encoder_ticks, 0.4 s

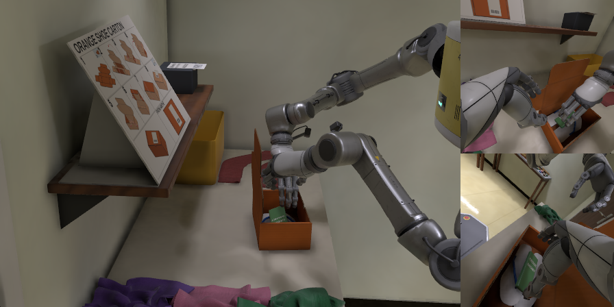R joints 35 52 -51 115 82 -59 -39, 508 -144 118, 0 3 -100, -6 100 3, 104, tips 8 -15 131, 25 117 133, 6 117 133, -11 117 129. L joints 17 26 -33 131 29 -70 62, 532 30 244, -5 -64 -77, -99 14 -5, 48, tips 13 -19 134, 25 -83 135, 7 -83 135, -12 -83 132. Torso joints 850. Base. Camera 673 1338 803, 0 -94 -35, -100 -1 1
2447,2638,1463,3360,2981,1372,1604,104,8,-15,131,25,117,133,6,117,133,-11,117,129,2246,2346,1672,3536,2379,1247,2750,48,13,-19,134,25,-83,135,7,-83,135,-12,-83,132,850,0,0,2048

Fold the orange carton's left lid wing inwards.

2447,2638,1462,3360,2981,1372,1604,104,8,-15,131,25,117,133,7,118,133,-11,117,129,2216,2271,1716,3525,2324,1266,2844,47,13,-19,134,25,-83,135,7,-83,135,-11,-82,132,850,0,0,2048
